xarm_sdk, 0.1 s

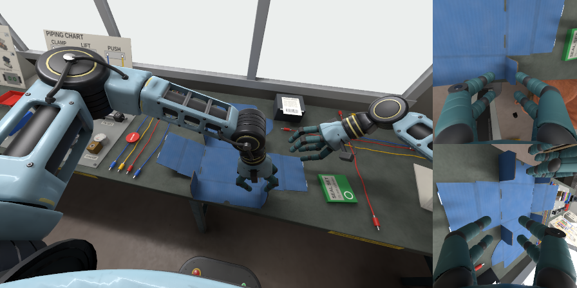R 501 -177 135, -4 65 -75, -4 75 66, 43, tips 19 -29 131, 19 30 131, -19 29 131, -19 -29 131. L 374 -60 108, 1 -26 -97, 5 -97 26, 32, tips 19 24 131, 19 -24 131, -19 -24 131, -19 24 131. Base. Head 11 52. Camera 128 13 578, 61 12 -79, 20 -98 0
right.set_servo_cartesian([500.6, -176.9, 134.5, 139.0, -0.1, -176.6])
right.set_gripper_position(327)
right.move_thumb(18.8, -29.4, 130.7)
right.move_index(18.6, 29.8, 131.3)
right.move_middle(-18.6, 29.2, 130.9)
right.move_ring(-18.6, -29.2, 131.1)
left.set_servo_cartesian([374.2, -60.3, 108.2, 165.2, 0.1, 3.1])
left.set_gripper_position(240)
left.move_thumb(18.6, 24.1, 131.3)
left.move_index(18.6, -23.7, 131.2)
left.move_middle(-18.6, -24.1, 130.8)
left.move_ring(-18.6, 23.9, 130.9)
base.move(0.0, 0.0, 0.0)
head.move(11.3, 51.6)

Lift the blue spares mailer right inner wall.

right.set_servo_cartesian([510.8, -219.1, 103.7, 137.8, -0.2, -176.7])
right.set_gripper_position(328)
right.move_thumb(18.8, -30.1, 130.6)
right.move_index(18.6, 29.7, 131.4)
right.move_middle(-18.6, 29.5, 130.9)
right.move_ring(-18.6, -29.9, 130.3)
left.set_servo_cartesian([373.9, -90.4, 80.6, 165.3, 0.1, 3.1])
left.set_gripper_position(242)
left.move_index(18.6, -23.4, 131.4)
left.move_middle(-18.6, -24.4, 130.9)
left.move_ring(-18.6, 24.2, 131.0)
base.move(0.0, 0.1, 0.0)
